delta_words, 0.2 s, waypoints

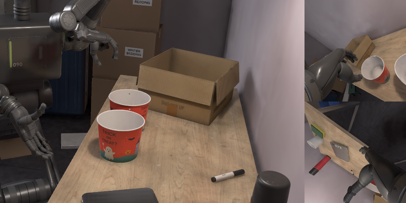R -266 597 1113, 95 -12 -28, 8 99 -14, 96, tips 15 -36 106, 21 130 107, 4 131 108, -12 131 104, -31 125 83. L -131 456 1456, 28 93 23, -81 36 -47, 50, tips 15 -14 125, 24 -79 126, 7 -80 126, -10 -40 66, -22 -39 59. Camera 1556, 3 39 92, 100 -9 0

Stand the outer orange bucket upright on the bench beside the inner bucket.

done
